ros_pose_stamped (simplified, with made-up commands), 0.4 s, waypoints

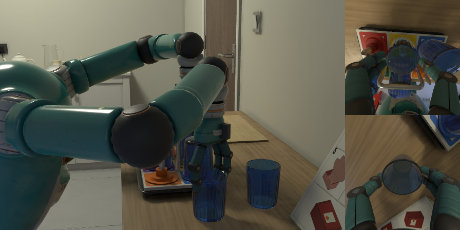R 481 -216 87, -1 1 -100, 70 71 0, 73, tips 0 -46 146, 12 45 147, -12 44 147. L 486 49 129, 1 0 -100, 2 -100 0, 70, tips 0 44 145, 12 -43 147, -12 -43 147. Base. Camera 296 -1071 436, 12 97 -22, 99 -12 -1
right_pose: {position: {x: 0.4808, y: -0.2155, z: 0.0871}, orientation: {x: -0.379, y: -0.926, z: -0.002, w: 0.006}}
right_gripper: {position: 0.0734}
right_thumb: {thumb_x: 0.0000, thumb_y: -0.0464, thumb_z: 0.1457}
right_index: {index_x: 0.0115, index_y: 0.0446, index_z: 0.1466}
right_middle: {middle_x: -0.0115, middle_y: 0.0437, middle_z: 0.1466}
left_pose: {position: {x: 0.4856, y: 0.0493, z: 0.1288}, orientation: {x: 1.000, y: 0.011, z: 0.005, w: 0.001}}
left_gripper: {position: 0.0697}
left_thumb: {thumb_x: 0.0000, thumb_y: 0.0438, thumb_z: 0.1455}
left_index: {index_x: 0.0115, index_y: -0.0432, index_z: 0.1468}
left_middle: {middle_x: -0.0115, middle_y: -0.0426, middle_z: 0.1469}
base: {forward: 0.0000, left: 0.0000, turn_left: 0.000}

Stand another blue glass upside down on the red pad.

right_pose: {position: {x: 0.4806, y: -0.2158, z: 0.0881}, orientation: {x: -0.379, y: -0.925, z: -0.001, w: 0.007}}
right_gripper: {position: 0.0551}
right_thumb: {thumb_x: 0.0000, thumb_y: -0.0282, thumb_z: 0.1437}
right_index: {index_x: 0.0115, index_y: 0.0304, index_z: 0.1456}
right_middle: {middle_x: -0.0115, middle_y: 0.0295, middle_z: 0.1457}
left_pose: {position: {x: 0.4830, y: 0.0514, z: 0.1687}, orientation: {x: 0.998, y: 0.032, z: 0.003, w: 0.047}}
left_gripper: {position: 0.0808}
left_thumb: {thumb_x: 0.0000, thumb_y: 0.0492, thumb_z: 0.1454}
left_index: {index_x: 0.0115, index_y: -0.0488, index_z: 0.1468}
left_middle: {middle_x: -0.0115, middle_y: -0.0481, middle_z: 0.1469}
